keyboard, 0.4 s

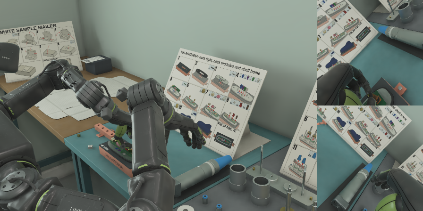R 16 489 824, 0 100 1, 69 -1 73, 96, tips 15 -12 123, 21 106 124, 4 106 125, -13 107 122, -28 104 102. L -111 572 1001, 2 100 -2, -93 1 -37, 1, tips 18 -34 106, 19 -56 108, 7 -45 63, -10 -43 56, -22 -42 51. Base. Camera 641, -2 40 92, 100 6 0

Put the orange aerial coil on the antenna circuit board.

L> a1 f1 s1 x1
